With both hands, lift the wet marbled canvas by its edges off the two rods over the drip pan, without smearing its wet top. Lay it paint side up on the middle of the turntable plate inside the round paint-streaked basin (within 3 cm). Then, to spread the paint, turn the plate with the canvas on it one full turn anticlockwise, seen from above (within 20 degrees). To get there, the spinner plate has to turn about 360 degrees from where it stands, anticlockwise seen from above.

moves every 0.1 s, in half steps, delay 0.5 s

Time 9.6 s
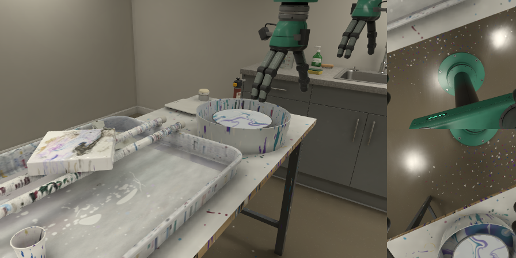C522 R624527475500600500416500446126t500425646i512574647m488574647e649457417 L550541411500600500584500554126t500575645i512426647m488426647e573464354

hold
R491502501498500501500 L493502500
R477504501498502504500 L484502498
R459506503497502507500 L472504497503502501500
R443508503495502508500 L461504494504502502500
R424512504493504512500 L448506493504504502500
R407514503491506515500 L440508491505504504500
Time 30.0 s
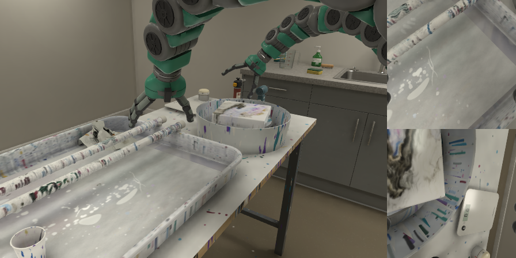C522 R549574561443579524428438531126t500425646i512574647m488574647e616502490 L480565426486587547597503523126t500575646i512426647m488426647e527484346

R460502412499534498500
R467504431499530498500
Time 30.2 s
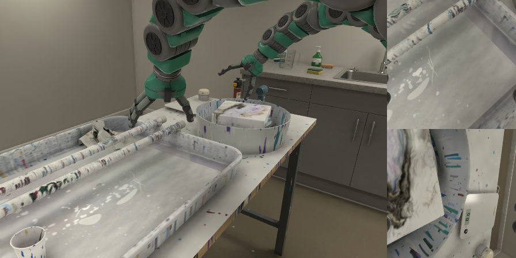C522 R544573552446578531432438539126t500425645i512574647m488574647e611496478 L480565426486587547597503523126t500575646i512426647m488426647e527484346

R481514460499522498500
R495516484499512498500
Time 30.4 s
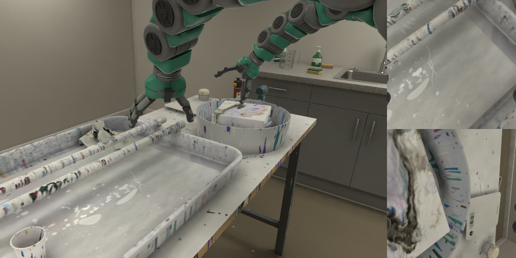C522 R539573541450578537437438547126t500425645i512574647m488574647e603493465 L480565426486587547597503523126t500575646i512426647m488426647e527484347

R501510497
R500504500500502500500
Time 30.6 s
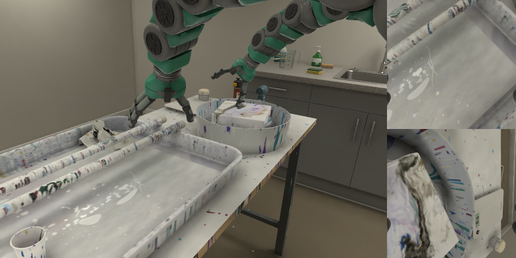C522 R535573533454578542442438553126t500425645i512574647m488574647e595492452 L480565426486587547597503523126t500575646i512426647m488426647e527484346

hold
hold
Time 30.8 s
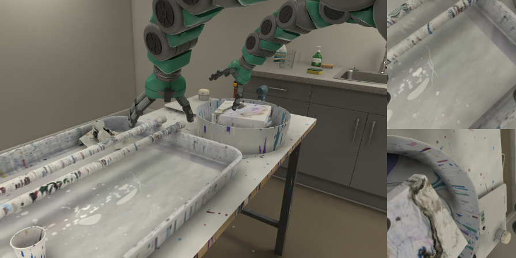C522 R530573523461578548450438561126t500425645i512574647m488574647e588494440 L480565426486587547597503523126t500575646i512426647m488426647e527484346

R494512494
R489528490
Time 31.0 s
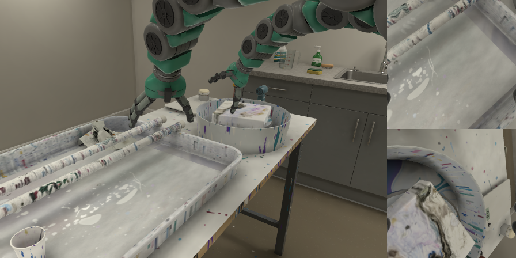C522 R530575521463579550453438563126t500425645i512574647m488574647e585496436 L480565426486587547597503523126t500575646i512426647m488426647e527484346

R493546497
R503556508
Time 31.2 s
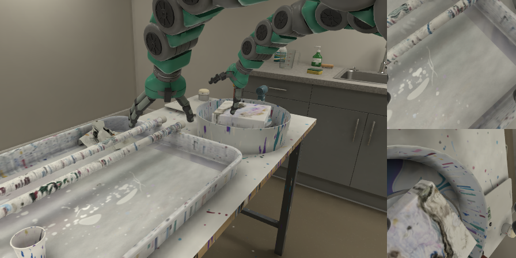C522 R530576521464579550454438564126t500425645i512574647m488574647e585496436 L480565426486587547597503523126t500575646i512426647m488426647e527484346

R507550507
R505534504
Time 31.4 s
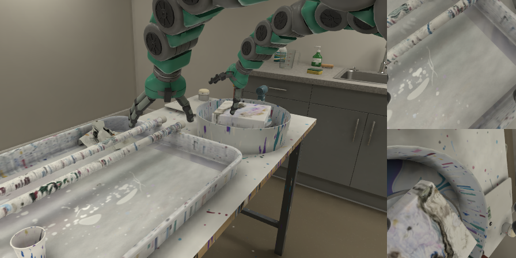C522 R530576521464579550454438564126t500425645i512574647m488574647e585496436 L480565426486587547597503523126t500575646i512426647m488426647e527484346

R503520498500498500500
R510514494
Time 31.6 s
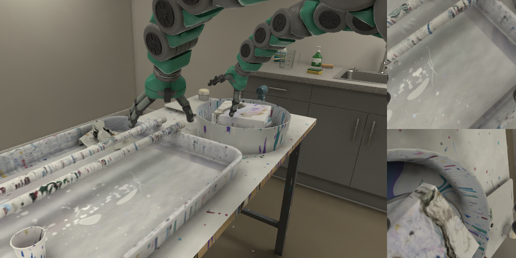C522 R529578520464579550454438564126t500425645i512574647m488574647e584498436 L480565426486587547597503523126t500575646i512426647m488426647e527484346

R523512488500494500500
R540510481501492502500t500496499
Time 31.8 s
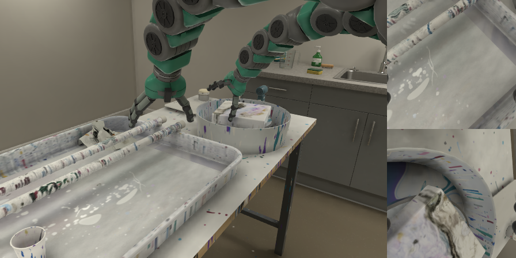C522 R528582521464579550454438564126t500425645i512574647m488574647e583500438 L480565426486587547597503523126t500575646i512426647m488426647e527484346

R564510481503488501500
R582510483503484501500t500494498
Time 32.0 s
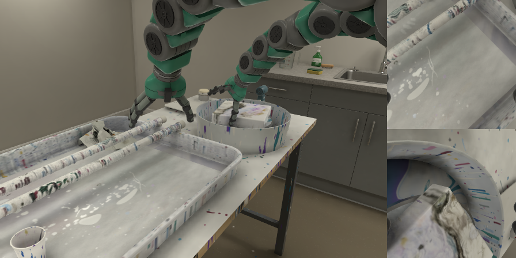C522 R529587522464579550454438564126t500425645i512574647m488574647e582501440 L480565426486587547597503523126t500575646i512426647m488426647e527484346

R597512495502480499500
R600512514503478501500t500494497
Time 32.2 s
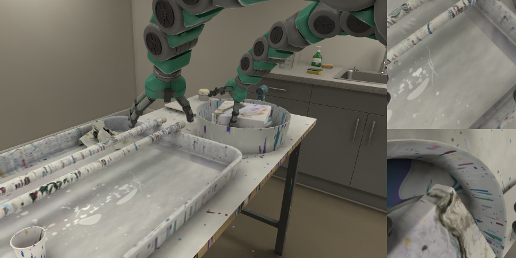C522 R530588521464579549453439564126t500428646i512574647m488574647e583501440 L480565426486587547597503523126t500575646i512426647m488426647e527484346

R596512535501478502500t500494497
R589512557501478502500
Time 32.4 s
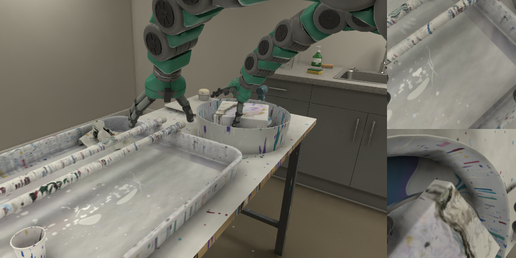C522 R534588519462579548452439563126t500429647i512574647m488574647e587498441 L480565426486587547597503523126t500575646i512426647m488426647e527484346

R572510579501476502500t500492497
R554510596502476503500t500491497e579532597
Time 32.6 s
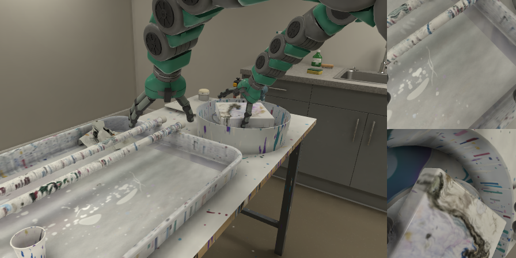C522 R542588517460579546448439560126t500428647i512574647m488574647e597493443 L480565426486587547597503523126t500575646i512426647m488426647e527484346

R534510604502478503500t500492497e553540597
R513510613505478504500t500491496e532548598
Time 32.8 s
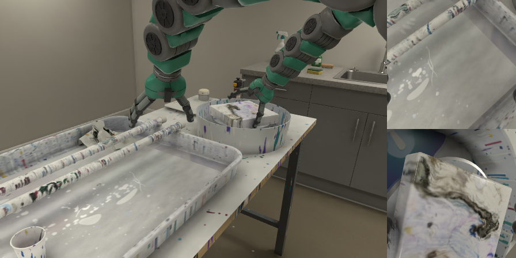C522 R553588518457579543443439555126t500428647i512574647m488574647e610491450 L480565426486587547597503523126t500575646i512426647m488426647e527484346

R489510609505478504500t500492496e508556594
R466510603505478504500
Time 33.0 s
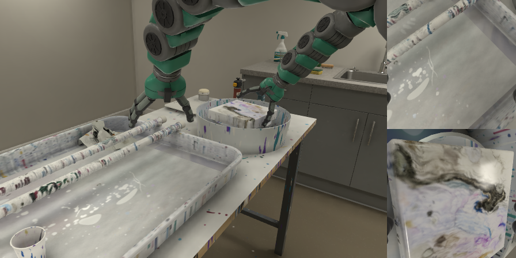C522 R562589523454580538439440551126t500428647i512574647m488574647e622491458 L480565426486587547597503523126t500575646i512426647m488426647e527484346

R448510586505480504500
R439510572506482506500
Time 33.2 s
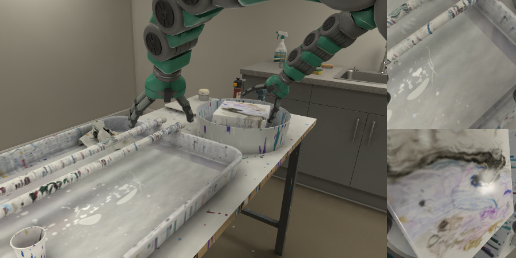C522 R568589532450580533434440546126t500427647i512574647m488574647e630493468 L480565426486587547597503523126t500575646i512426647m488426647e527484346

R440510551507486507500
R450510532505490508500t500497499
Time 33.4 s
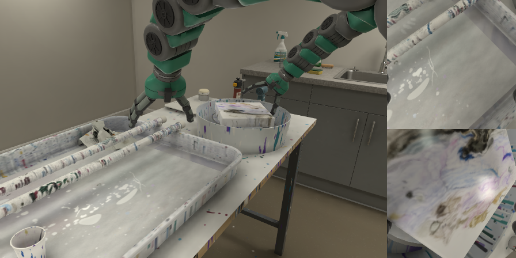C522 R569588543448580529431441541126t500426646i512574647m488574647e631497478 L480565426486587547597503523126t500575646i512426647m488426647e527484346

R464510518504492507500t500498499
R479512511t500500499
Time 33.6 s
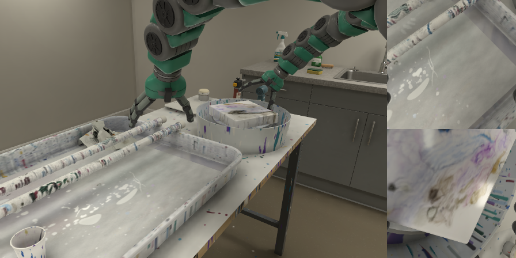C522 R566588554446581524427441535126t500423645i512574647m488574647e629502487 L480565426486587547597503523126t500575646i512426647m488426647e527484346

Rt500501500
R496510500
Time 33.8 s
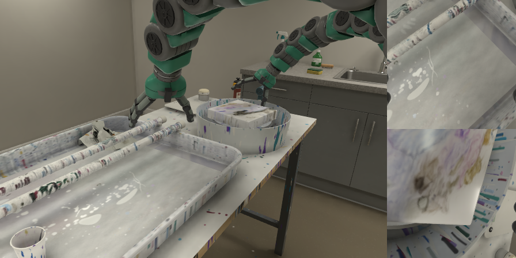C522 R560588561445581521425442530126t500422644i512574647m488574647e623508494 L480565426486587547597503523126t500575646i512426647m488426647e527484346

R497510499t500499500
hold
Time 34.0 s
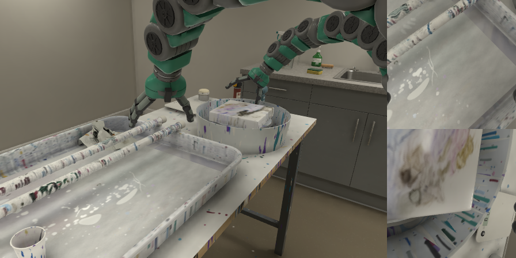C522 R555588564445581520424441528126t500421644i512574647m488574647e619511498 L480565426486587547597503523126t500575646i512426647m488426647e527484346

Rt500498500
hold
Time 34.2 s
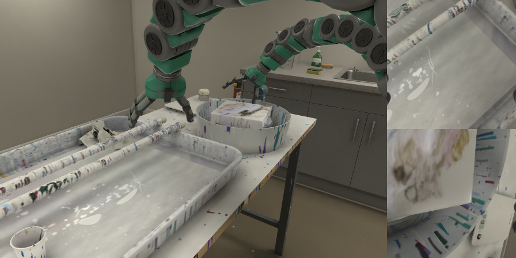C522 R552588566444581518423441526126t500421644i512574647m488574647e617513499 L480565426486587547597503523126t500575646i512426647m488426647e527484346

hold
R497508499
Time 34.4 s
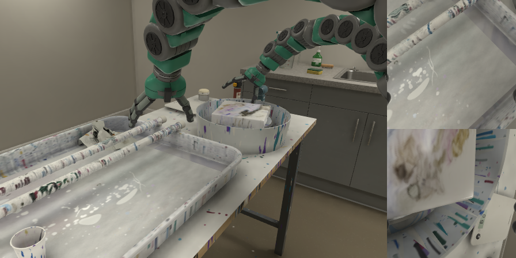C522 R552589566444581519423441525126t500424644i512574647m488574647e617513499 L480565426486587547597503523126t500575646i512426647m488426647e527484346

R497504499t500496498
R497500499t500496498
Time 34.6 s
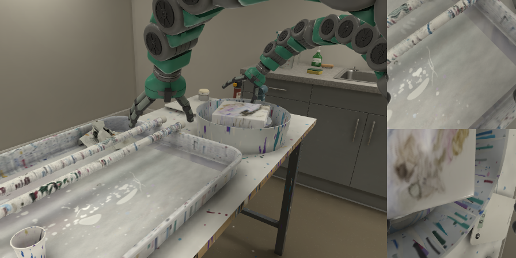C522 R552588566444580519423441525126t500425645i512574647m488574647e617513499 L480565426486587547597503523126t500575646i512426647m488426647e527484346

R499496498
R499486498
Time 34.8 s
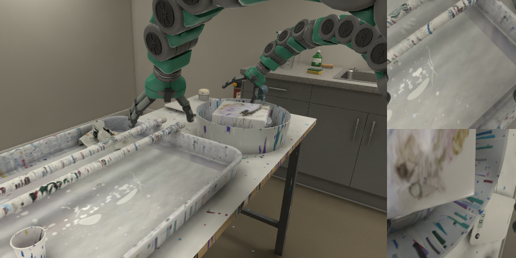C522 R552588566444580519424440525126t500426646i512574647m488574647e617513499 L480565426486587547597503523126t500575646i512426647m488426647e527484346

R500474500
R503452498t500502501
R508432495
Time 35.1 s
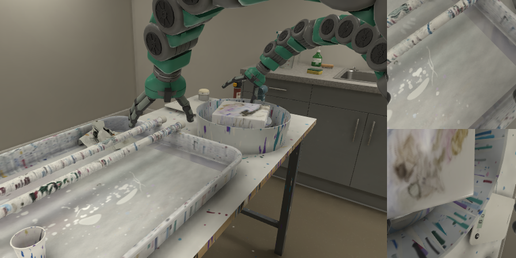C522 R552588566444580519424440525126t500425646i512574647m488574647e617513499 L480565426486587547597503523126t500575646i512426647m488426647e527484346

R515412483
R523404469
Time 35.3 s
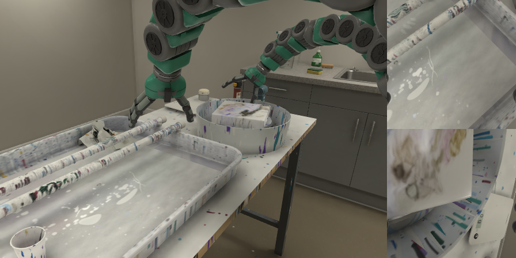C522 R552588566443580519424440525126t500423645i512574647m488574647e618513499 L480565426486587547597503523126t500575646i512426647m488426647e527484346

R531410449t500501500
R538422437
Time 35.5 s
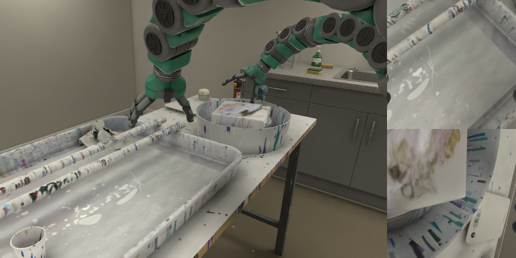C522 R551586566442579519425439525126t500422644i512574647m488574647e618512498 L480565426486587547597503523126t500575646i512426647m488426647e527484346

R543438430
R540458429
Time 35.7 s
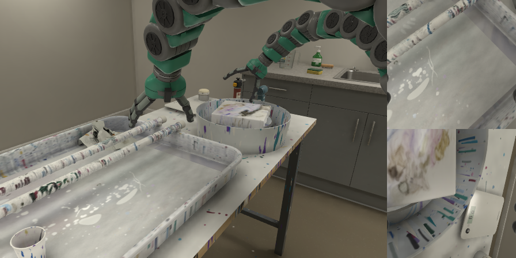C522 R553577565442579520425439525126t500424645i512574647m488574647e619508497 L480565426486587547597503523126t500575646i512426647m488426647e527484346

R531472442
R522482457
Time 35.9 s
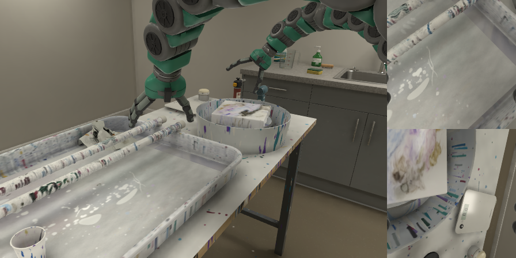C522 R555566561442579520425439525126t500424645i512574647m488574647e622502492 L480565426486587547597503523126t500575646i512426647m488426647e527484346

R513494480
R505500492
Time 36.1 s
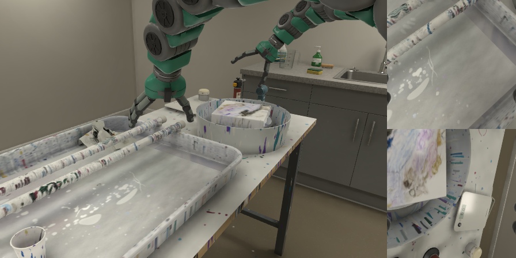C522 R559558554442579520425438524126t500425645i512574647m488574647e626494486 L480565426486587547597503523126t500575646i512426647m488426647e527484346

R502502499
hold
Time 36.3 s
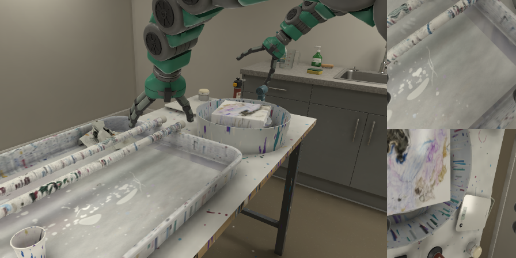C522 R563554547442578521425438524126t500425645i512574647m488574647e631488479 L480565426486587547597503523126t500575646i512426647m488426647e527484346

hold
hold
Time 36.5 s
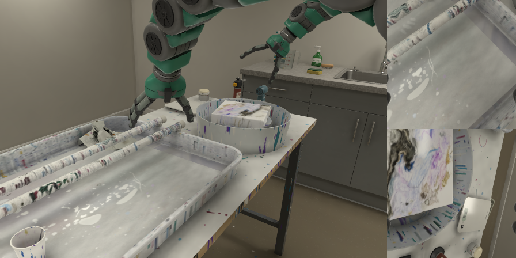C522 R565553544442579520425438524126t500425645i512574647m488574647e634485475 L480565426486587547597503523126t500575646i512426647m488426647e527484346

hold
hold
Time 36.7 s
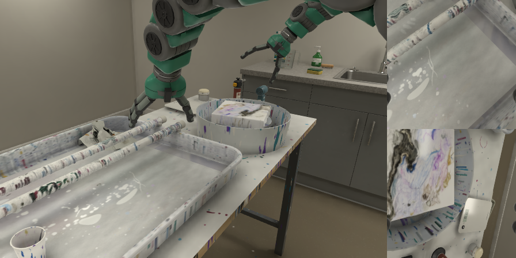C522 R565553543442579520425438525126t500425645i512574647m488574647e635484474 L480565426486587547597503523126t500575646i512426647m488426647e527484346

hold
hold
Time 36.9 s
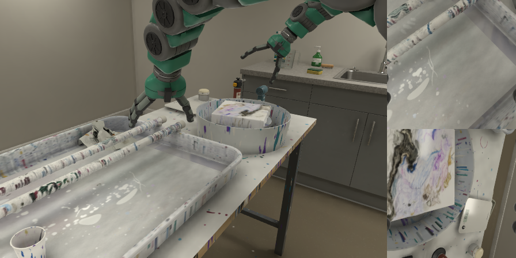C522 R566553543442579520425439525126t500425645i512574647m488574647e635485474 L480565426486587547597503523126t500575646i512426647m488426647e527484346

hold
hold
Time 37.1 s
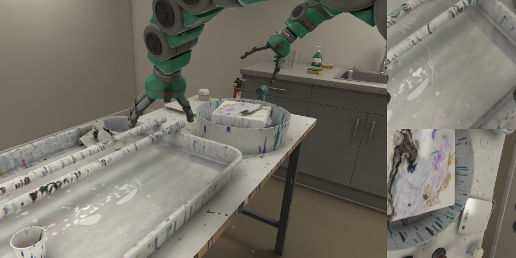C522 R566553543442579519425439525126t500425645i512574647m488574647e635485474 L480565426486587547597503523126t500575646i512426647m488426647e527484346

hold
hold
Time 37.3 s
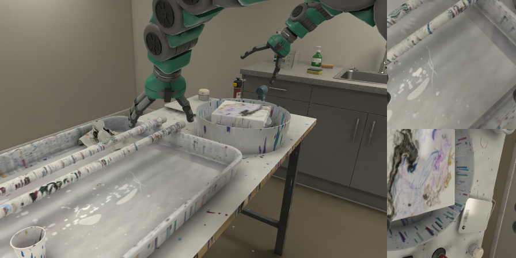C522 R566553543442579519425439525126t500425645i512574647m488574647e635485474 L480565426486587547597503523126t500575646i512426647m488426647e527484346

hold
hold
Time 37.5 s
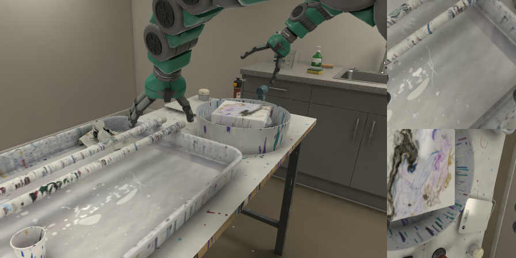C522 R566553543442579519425439525126t500425645i512574647m488574647e635485474 L480565426486587547597503523126t500575646i512426647m488426647e527484346

done
